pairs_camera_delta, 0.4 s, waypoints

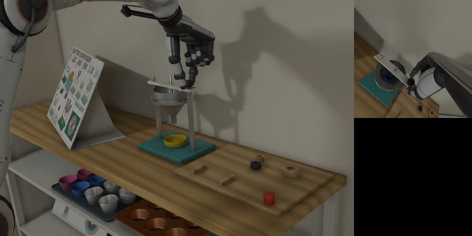R 30 -110 1238, 9 94 33, 60 -31 73, 18, tips 16 39 177, 26 94 178, 9 63 99, -14 59 89, -30 57 80. Camera 539, -8 -94 -33

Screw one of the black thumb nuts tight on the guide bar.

position x=+0 y=+0 z=+0 grip=-18 thumb thumb_x=-11 thumb_y=+16 thumb_z=-1 index index_x=+12 index_y=-16 index_z=-2 middle middle_x=+0 middle_y=+0 middle_z=+0 ring ring_x=+0 ring_y=+0 ring_z=+0 little little_x=+0 little_y=+0 little_z=+0
